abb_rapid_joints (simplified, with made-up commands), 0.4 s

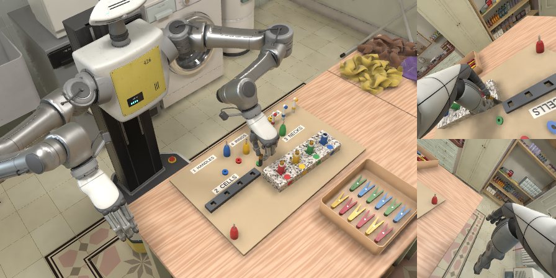R joints 54 89 -21 102 -98 86 -148, 567 -406 249, 0 0 -100, 100 -8 0, 104, tips 9 -10 133, 25 112 135, 7 113 135, -11 113 131. L joints 81 52 -72 122 54 -85 87, 637 87 112, 0 0 -100, -100 3 0, 1, tips 16 -37 134, 18 -62 135, 7 -47 75, -11 -43 67. Torso joints 620. Base. Camera 1128 -572 1076, -51 45 -73, 70 71 -6
T_ROB_R: MoveAbsJ [53.7,88.6,-21.4,102.3,-98.1,85.8,-147.6], v10, fine, tool0;
T_ROB_R: g_MoveTo 103.7;
T_ROB_R: Set_thumb [8.8,-10.0,133.1];
T_ROB_R: Set_index [24.9,112.2,134.9];
T_ROB_R: Set_middle [6.5,112.7,135.3];
T_ROB_R: Set_ring [-11.4,113.1,131.3];
T_ROB_L: MoveAbsJ [80.5,52.1,-71.7,122.3,54.2,-85.0,87.0], v10, fine, tool0;
T_ROB_L: g_MoveTo 1.5;
T_ROB_L: Set_thumb [16.3,-36.9,133.9];
T_ROB_L: Set_index [17.7,-61.9,135.2];
T_ROB_L: Set_middle [7.0,-47.3,75.2];
T_ROB_L: Set_ring [-10.7,-43.3,66.8];
Set_torso [620.3];
Set_base [0.0,0.0,0.0];

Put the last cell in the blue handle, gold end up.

T_ROB_R: MoveAbsJ [53.8,88.6,-21.4,102.2,-98.0,85.9,-147.8], v10, fine, tool0;
T_ROB_L: MoveAbsJ [79.4,62.5,-68.5,118.6,58.8,-78.3,75.5], v300, fine, tool0;
T_ROB_L: g_MoveTo 0.0;
T_ROB_L: Set_thumb [17.0,-47.4,130.5];
T_ROB_L: Set_index [19.3,-50.8,131.2];
T_ROB_L: Set_middle [7.0,-47.3,71.2];
T_ROB_L: Set_ring [-10.7,-44.3,62.7];
Set_torso [619.0];
Set_base [0.0,-0.1,0.0];
